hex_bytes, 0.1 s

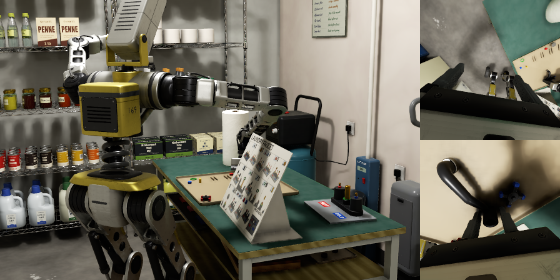R 125 559 1844, -7 97 -23, 96 0 -28, 41. L -312 172 2227, 0 100 0, 91 0 -41, 110. Base. Camera 581, 0 19 98, 100 2 0

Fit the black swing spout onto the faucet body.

800800800800800800FCC800800800800800800000800800800
